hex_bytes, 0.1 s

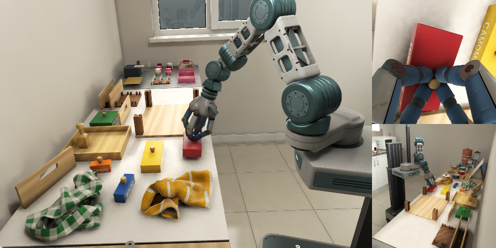R 6 505 960, -38 92 -10, -81 -28 51, 12, tips 0 -16 155, 15 0 156, 0 15 156, -16 0 156. Base. Camera 575, -2 43 90, 100 4 0

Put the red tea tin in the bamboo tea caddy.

8278227758287C77FDFFF8008217E07E68007E68007E67E681A8007E6800800800
